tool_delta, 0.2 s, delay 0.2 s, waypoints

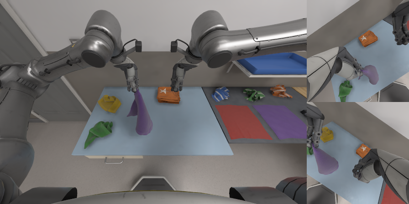R 100 306 355, -11 93 -35, -8 34 94, 0, tips 18 47 133, 26 57 136, 6 53 135, -11 55 131. L -85 306 355, 11 93 -35, -8 -35 -93, 0, tips 17 -44 135, 26 -55 136, 6 -52 136, -12 -51 131. Base. Head 0 48. Camera 1498, 0 75 67, 100 0 0

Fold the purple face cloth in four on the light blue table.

R500499500500500500500t500500499i499498499m500500499r500500500 L500501499500500500500t506458476i492526487m499513492r500499500 B500501500
